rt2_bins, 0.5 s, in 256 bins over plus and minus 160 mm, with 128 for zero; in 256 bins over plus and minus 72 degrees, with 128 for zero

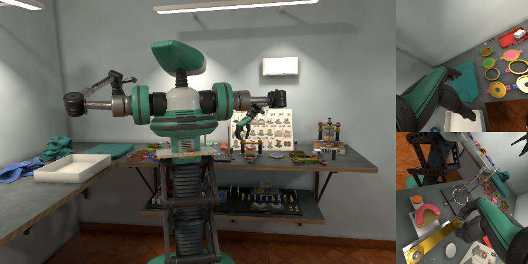R 361 -412 119, 0 0 -100, -18 98 0, 28, tips 15 27 124, 23 69 125, 6 71 125, -10 42 56, -22 42 51. L 398 332 336, -1 1 -100, -100 -1 0, 96, tips 15 12 123, 21 -106 124, 4 -106 125, -13 -107 122, -28 -104 102. Base. Camera -1461 141 523, 97 -14 -19, -15 -99 -3

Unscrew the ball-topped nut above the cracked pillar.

0 125 129 128 128 129 23 168 128 126 129 128 129 129 128 128 128 128 127 131 128 127 133 128 128 128 128 128 128 0 128 128 128 128 128 128 128 128 128 128 128 128 128 128 128 128 128 128
